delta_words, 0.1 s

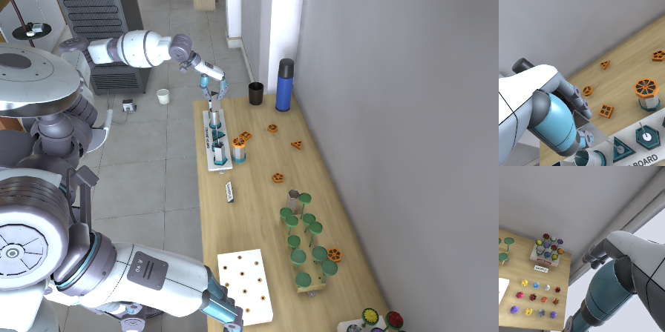R -94 484 176, 0 100 0, 99 0 -12, 119, tips 21 -14 152, 30 130 154, 6 130 155. L -148 842 1236, 1 100 1, -99 1 -16, 21, tips 21 -33 153, 35 -72 155, 9 -75 154. Base. Camera 1931, 0 72 69, 100 0 0

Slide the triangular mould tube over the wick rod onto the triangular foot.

R right 1 down 1 away 1 tipaway 0t500500500i500500500 L left 2 down 14 near 5 tipnear 1 close 15t501489497i499506498m500505498 B500500500
